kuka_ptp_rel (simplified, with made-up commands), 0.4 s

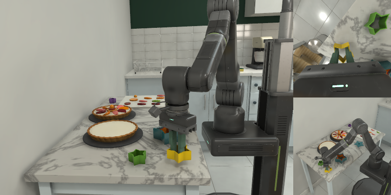R joints -64 39 81 0 61 19, 348 437 54, 0 0 -100, 70 -71 0, 21. Torso joints 403. Base. Camera 401 1104 381, 5 -97 -23, -100 -5 -4

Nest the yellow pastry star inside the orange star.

PTP_REL {A1 5.01, A2 -8.81, A3 8.05, A4 -0.01, A5 0.66, A6 -1.08}
GRIP(23.5)
